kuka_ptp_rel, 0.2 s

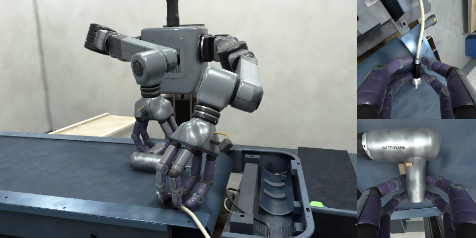R joints 100 -5 -107 59 116 -83 154, 658 153 243, -15 1 -99, -5 -100 0, 43, tips 23 -32 176, 22 30 176, -22 26 176, -22 -28 176. L joints 87 24 -111 17 -50 60 -47, 933 313 238, 41 -24 -88, 74 -48 47, 18, tips 22 19 176, 22 -18 176, -22 -19 176, -22 19 176. Torso joints 677. Camera 1568 538 582, -92 -32 -24, -32 95 -3

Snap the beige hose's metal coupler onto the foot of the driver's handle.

R: PTP_REL {A1 0.03, A2 0.02, A3 0.00, A4 0.07, A5 0.00, A6 0.01, A7 0.04}
R: GRIP(23.4)
R: SET_thumb({thumb_x -0.1, thumb_y 23.5, thumb_z -7.8})
R: SET_index({index_x 0.0, index_y -32.4, index_z -12.8})
R: SET_middle({middle_x 0.0, middle_y -27.1, middle_z -12.6})
R: SET_ring({ring_x 0.0, ring_y 33.2, ring_z -12.7})
L: PTP_REL {A1 0.55, A2 0.98, A3 -0.38, A4 2.21, A5 -0.73, A6 -0.36, A7 1.14}
